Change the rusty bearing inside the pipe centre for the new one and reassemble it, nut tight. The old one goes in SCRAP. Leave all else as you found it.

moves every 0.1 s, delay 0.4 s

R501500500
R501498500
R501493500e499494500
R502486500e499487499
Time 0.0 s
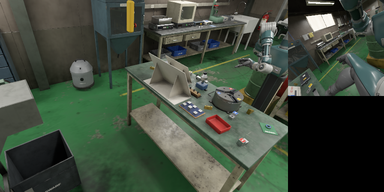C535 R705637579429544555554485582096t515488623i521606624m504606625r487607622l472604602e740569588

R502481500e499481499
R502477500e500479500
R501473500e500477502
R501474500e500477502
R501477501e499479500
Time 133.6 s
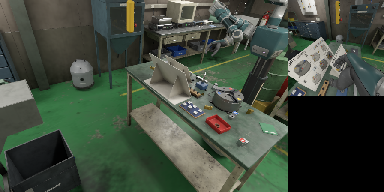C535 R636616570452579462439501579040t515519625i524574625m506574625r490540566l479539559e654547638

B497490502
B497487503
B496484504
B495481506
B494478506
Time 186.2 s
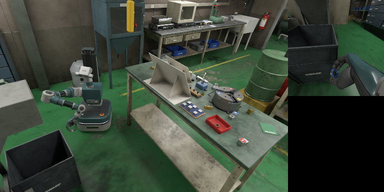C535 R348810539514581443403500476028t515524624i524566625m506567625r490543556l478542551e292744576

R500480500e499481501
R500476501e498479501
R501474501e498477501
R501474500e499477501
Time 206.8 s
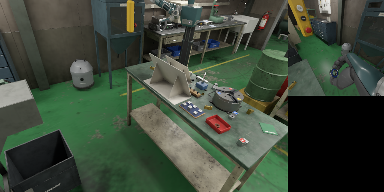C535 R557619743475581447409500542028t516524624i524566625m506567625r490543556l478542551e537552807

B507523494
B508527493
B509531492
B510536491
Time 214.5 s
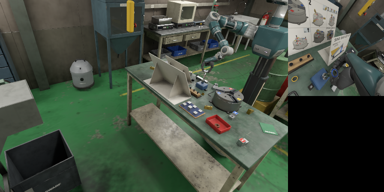C535 R641656577500600500418500557027t515525624i524566626m507567625r490543556l478542551e648567631

R502506500
R501503500
R501501500
hold
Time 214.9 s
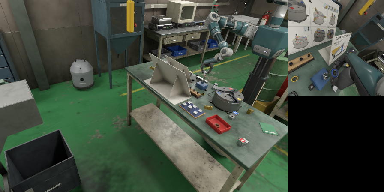C535 R641659577500600500418500557027t515525624i524566626m507567625r490543556l478542551e648569630

R502500499
hold
hold
hold
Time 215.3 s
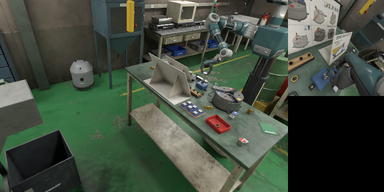C535 R641660577500600500418500557027t515525624i524566626m507567625r490543556l478542551e648569630

R501501500t502519495i498491498m500490496
R501502500500501500500t502520495
R502503500500505500500
R502502500500509500500
R502502500500511500500
R502502500501511500500t503523493i499490497m499488495
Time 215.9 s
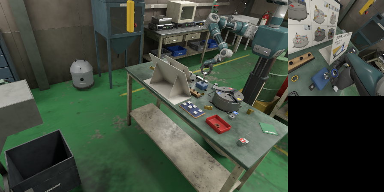C535 R641660577500600500418500557027t515525624i524566626m507567625r490543556l478542551e648570630

R502503500501511500500t503525492i498488496m499487495
R502503500500511500500t503527491i498487496m499486494
R502503501500512500500
R502503501500512500500
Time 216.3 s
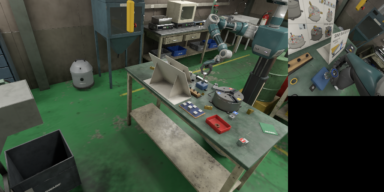C535 R641661577500600500427500569027t515525624i524566626m507568625r490543556l478542551e647571628

R502504500500512500500m499486495
R503504500501511499500
R503504500501511499500
R504504501500512500500
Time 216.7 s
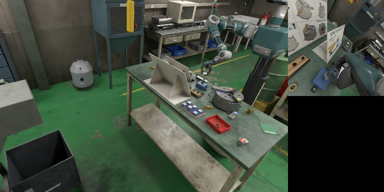C535 R641661577499600500438500578026t516525624i524566625m507567625r490543556l478542551e647573626

R504504501500512500500
R504505501500512499500
R503505501500511500500
R502505501500511500500
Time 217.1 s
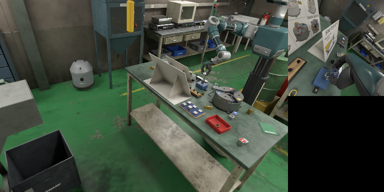C535 R641662576499600500454500589026t516525624i524566625m506567625r490543556l478542551e647575624

hold
hold
hold
R503503500501495500500t501531488i498486496m499484494
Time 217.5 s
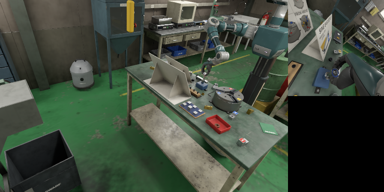C535 R641662577499600500467500594026t517525624i524566625m506567625r490543556l478542551e647577624

R503503500501489500500t501533488i498485496
R503504500500485499500i498485495m499483493
R503504501500483499500i498484495
R503505501500483499500e501494501
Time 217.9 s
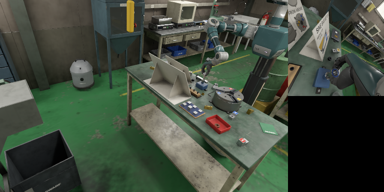C535 R641662576499600500466500594026t517526624i524566625m506567625r490543556l478542551e647577624

R503505501500483500500e501494501
R503505501500484500500t498532487i497486495e500498505
R503505501500485500500
R503505501500488499500
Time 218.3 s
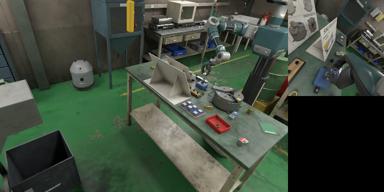C535 R641663576500600500448500585025t518526624i524565625m505567624r490543556l478542551e647575625

R503505501501491499500
Rt497531488i498485495m501483494
R503504501500498500500
hold
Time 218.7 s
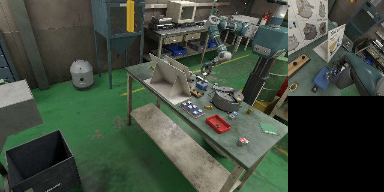C535 R641663576499600500431500573025t518527624i524565625m505567624r490543556l478542551e647573626

hold
R502502502t497524492i498489497m500487495
R502501502t499508498i499496499m500495499
R502500501t500499500i500501500m500501500
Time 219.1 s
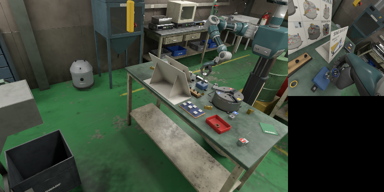C535 R641663576499600500428500570025t517527624i524565625m506567625r490543556l478542551e647573627

Ri500501500
R503500501t500499500i500502500m500502500
R502499501t500499500i500502500m500502500
R502494500t499495500i499506500m500505500r500499501l500499501
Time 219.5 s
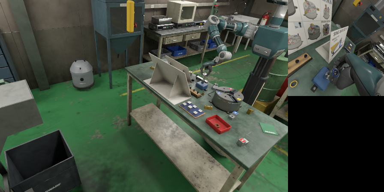C535 R641663576500600500428500570028t518524624i525566625m506568625r490543556l478542551e647573627

R502489499t498495500i499506500r500498504l501498503
R502487498t497497500m500502500r500499503l501498505
R502489499t498500500r500499506
R502493499r500499505
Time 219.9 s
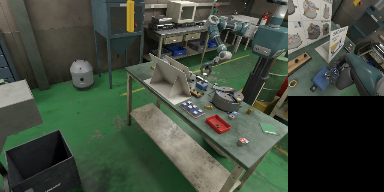C535 R642662577500600500428500570037t518520624i524571626m506573625r490542557l478541552e647572627

Rr500499505l500500502
Rr500500502
Rr500500502l500500502
Rt500503500i500496500m500497500l500500502
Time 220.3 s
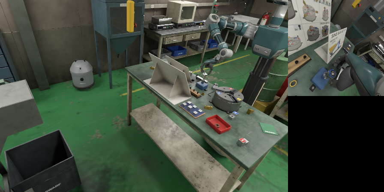C535 R642658577500600500428500570040t515519624i524574626m506574625r490540563l479539556e648570628

Rt500508500i500491500m500492500
Rt500511500i500489500m500489500
Rt500504499i500498499m500498499
Rt501513497i499493498m500494498r500500498l501500499
Rt499502500i500497500m500497500r500500499l501500500
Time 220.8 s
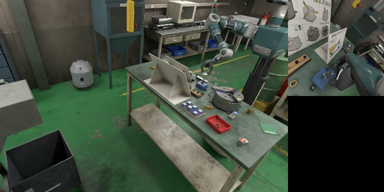C535 R642658576500600500428500570033t516523624i524570626m506570625r490540566l478539559e648570628

Rt499500501r500500501
Rt499500500r500500501
Rt501515495i499493497m500493497r500501498l500500499
Rt500501500i500498500m500499500r500500499l500500501
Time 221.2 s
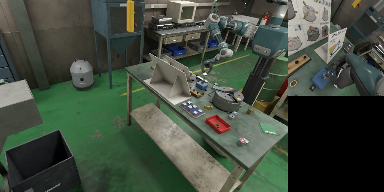C535 R642658576500600500428500570015t516533623i523562624m506563624r490540565l479539559e648570628

Rt501508498i499495499m500496499r500500498l500500499
R501502499t499492503i500504502m500504502r500500501l500500501
R501504499
R502505500i501504501
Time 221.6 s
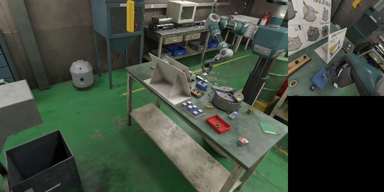C535 R642658576500600500428500570003t516540621i523558624m506558623r490541565l479539559e648570628

R502505500t500497501
R502505500
R502506499
R501508499i500501500
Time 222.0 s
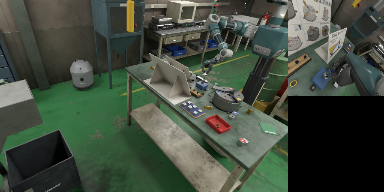C535 R642660576500600500428500570013t515534624i523561626m506561625r490540566l479539559e647571628

R501510500
R502510500t501499500
R502510500
R502508500m500501501
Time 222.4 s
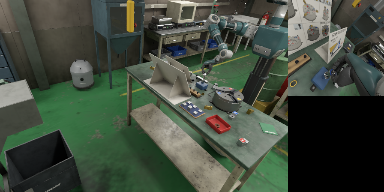C535 R642661576499600500428500570014t514532624i524561625m506561625r490540566l479539560e647572627

hold
Ri500502500m500502501
hold
hold
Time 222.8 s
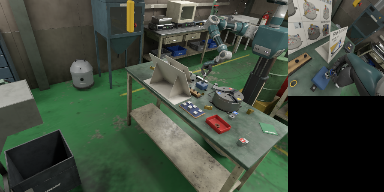C535 R642663576499600500428500570014t515532624i524561625m506561625r490540566l479539560e647573627

R502507500i500502501m501502501
R502510500
R502511500t501499501
R502511500t501498501i501501501m500502501
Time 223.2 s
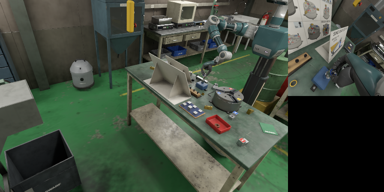C535 R642663576499600500428500570014t515532624i523562625m506561625r490540566l479539560e647573627

R502511500
R502512500
R502512500
R502511500
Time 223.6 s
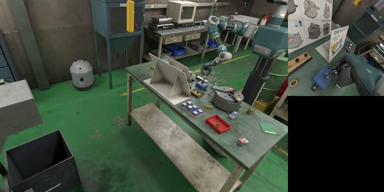C535 R642665576499600500428500570014t515533624i523562625m507562625r490540566l479539560e647575626

R502510501
R502510501t501497500
R502509500m500503501
R502509500i500502500m500503502
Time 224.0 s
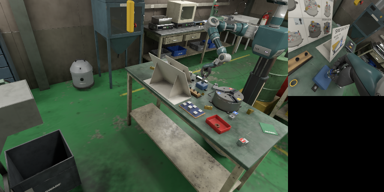C535 R642669576499600500428500570014t515533624i524562626m507562625r490540566l479539560e647576625

hold
R502509500t502498501
Rt501499500i500501500m500502501
Rt501508498i499497499m500497499r500500499l500500499
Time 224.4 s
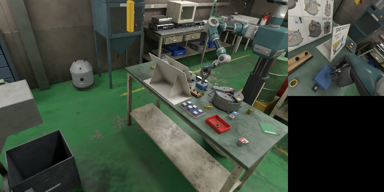C535 R642669576499600500428499570015t515532624i524561625m506561625r490540566l479539560e647577625

Rt502512497i499495499m500495499r500500498l500500498
R503506500t501507499i500499500m500499500
R503503500t501497500i500505501m500508501r500500501l501500500
R503501500t501491500i500510501m500512501l501500502
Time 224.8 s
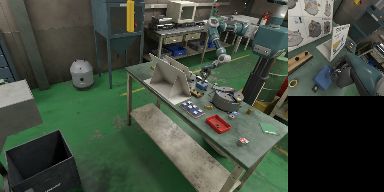C535 R642670576499600500428499570015t515531624i524561625m506561624r490540566l479539560e647577625

R503498500t500489501i500511501m500512501r500500502
R502489501t500491501i501511501m500509501l500500501
R502477500t500497500i501503500
R501465499m500501500
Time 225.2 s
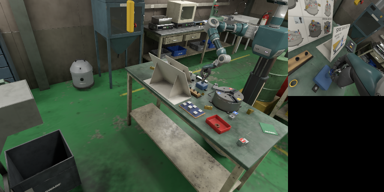C535 R642670576499600500428499570015t515532624i523562624m506562624r490540565l479539558e647577625

R498462497i500498500m500498500
R482473488500501500500m500498500e503483497
R468491478501503500500
R470513468501503500500
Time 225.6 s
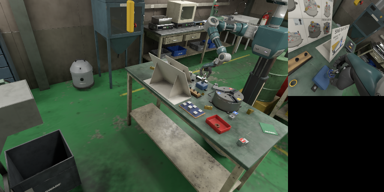C535 R642663576500600500428500570036t515522624i524573625m506573625r490540566l479539560e647572628

R483530463500503500500
R497539462500503501500
R507541464500503501500
R514539470499502501500
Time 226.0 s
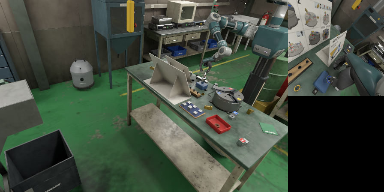C535 R633655570500600500430500572034t515522624i524571625m506571625r490540566l479539560e648570622

R516535476499502501500
R515527483e506527482
R511518489e504525491
R506509495e502515498
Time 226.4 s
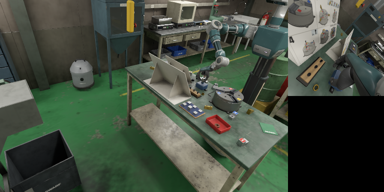C535 R633673553500600501433499575034t515522624i524571625m506571625r490540566l479539560e650583604

R503502498
hold
hold
hold
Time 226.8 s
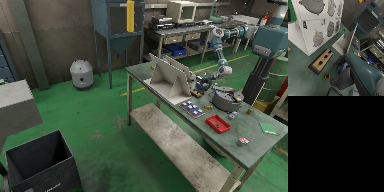C535 R637681548500600500434500575034t515522624i524571625m506571625r490540566l479539560e652592599

R501509500
R501518500
R501522500e504522497
R502521499500500500500e504525501
R502519500e504522499
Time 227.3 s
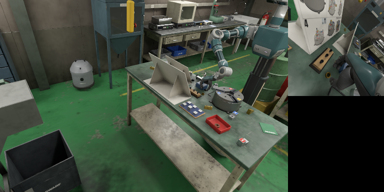C535 R637682548499600500434500575034t515522624i524571625m506571625r490540566l479539560e652593599

R501515501
R501508500
hold
hold
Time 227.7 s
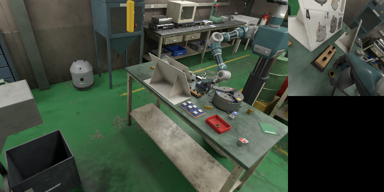C535 R637691548500600500434500576034t515522624i524571625m506571625r490540566l479539560e653602599

hold
hold
Rt500504500i500495500m500495500
R501500499
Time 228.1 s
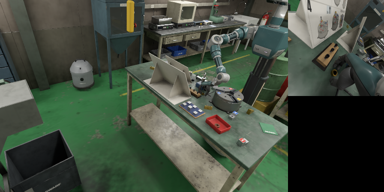C535 R637694548500600500434500575034t515522624i524571625m506571625r490540566l479539560e654603598

Rt500504500i500494500m500495500
Rt500503500i500494500m500495500
Rt500503500i500494500m500495500
Rt500503500i500494500m500495500
Rt500504500i500494500m500495500
Rt500499500m500495500
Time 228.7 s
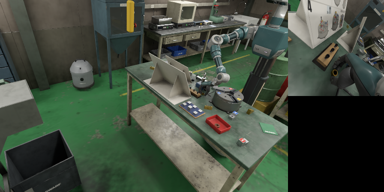C535 R637694548500600500434500575024t515527624i524565626m506566625r490540566l479539560e654603598

Rt500505499i499497499m500498499r500500499l500500499
Rt501511497i499496498m500497498r500500497l500500498
Rt501517495i499495497m500496497l501500497
Rt501515496m500495497r500500497
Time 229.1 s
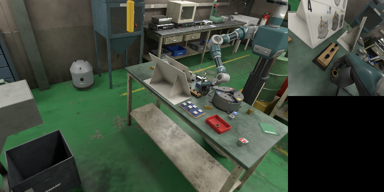C535 R637694548500600500434500575017t515528625i524559626m506560626r490540566l479539560e654603598

R501498500t501515496i498492498m500493497r500500497l501501497
R501495500t502514497i498492498r500500497
R501489499r500500497l500500498
R501482499t502514496m499492497r500500497l500500498
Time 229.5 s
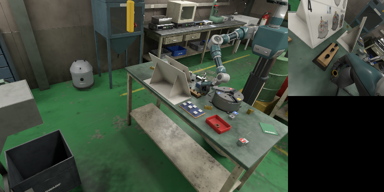C535 R637694548500600500434500575014t515530624i524558625m506560625r490540563l479539557e654603598

R502473503500499500500
R503464510500498500500r500501498l500501498
R504458519500496500500
R506455527500493500500
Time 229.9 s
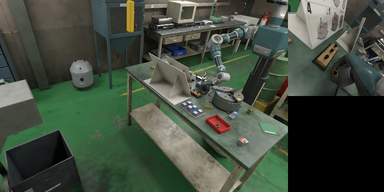C535 R637691548500600500434500575014t515530624i524558626m507560625r491540560l479540554e653601599

R507455531500492500500m500493497r499501499l500501499
R507456532501492499500
R507461532501492499500
R508469532500492500500t501514496r500501499
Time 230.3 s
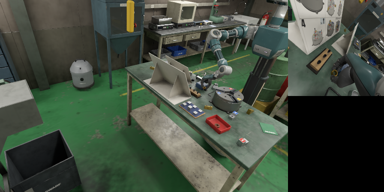C535 R638673555499600499430500571014t516530624i524558626m506560625r491541558l479541552e648589610

R507480529500493500500
R506490524501494500500
R504496515501496500500
R503499506
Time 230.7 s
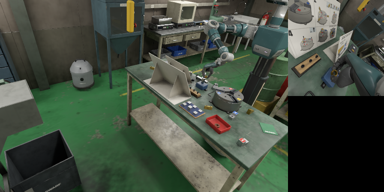C535 R640658568500600500423500563014t516530624i524558626m506560625r490542557l478542551e647577628

hold
hold
R500501499
R500503500500501500500t501516495i498491497
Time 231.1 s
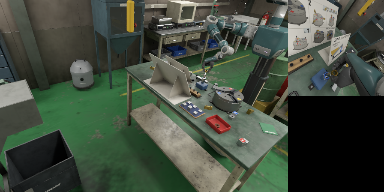C535 R642654577500600500418500557014t515530624i524558626m506560625r490542556l478542551e647574636

R500507500500505500500
R501509500500510500500
R502509499500513500500
R502508499500513500500
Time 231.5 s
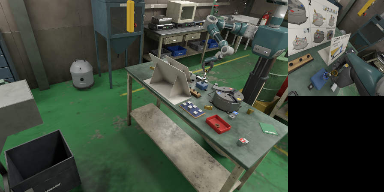C535 R641655577500600500418500557014t515530624i524558626m506560625r490542556l478542551e647575635

R501507500500513500500
R501505500500514501500
R501504499501516501500
R501502499501517500500
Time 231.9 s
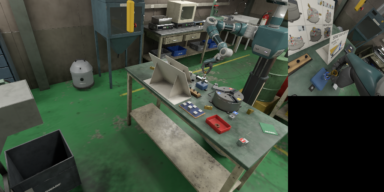C535 R641659577500600500429500570014t515530624i524558626m506560625r490542556l478542551e647578632

R501501499500518500500e500503491
R502501500500519500500e500497491
R502501500500519500500e500494489
R502500500500519500500
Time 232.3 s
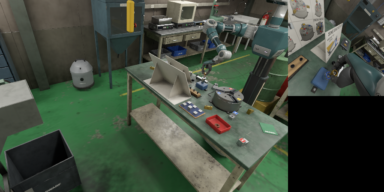C535 R641661577500600500447500585014t515530624i524558626m506560625r490542556l478542551e646581629

R502501501500519500500
R501500501500519500500
R500500501501519500500
R501501500501518500500
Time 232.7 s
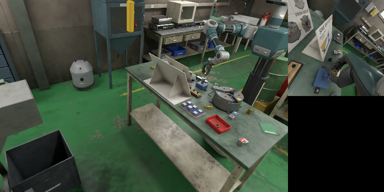C535 R641662577500600500469500595014t515530624i524558626m506560625r490542556l478542551e646580625

R501500499500518501500
R502500499500517501500
R502500500500511500500
hold
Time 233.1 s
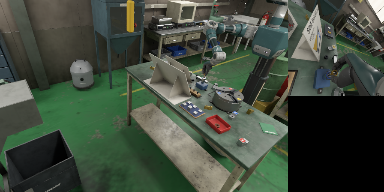C535 R641662577500600501500499600014t515530624i524558626m506560625r490542556l478542551e646583624

hold
hold
R501503499500490500500t502516495
R501506499500481500500
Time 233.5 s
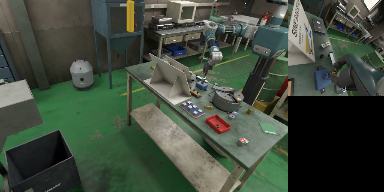C535 R641662577500600500517500599014t515530624i524558626m506560625r490542556l478542551e646584625

R502508500500477500500
R501507500500476500500
R501507500499476500500
R501507499500477500500e501482493
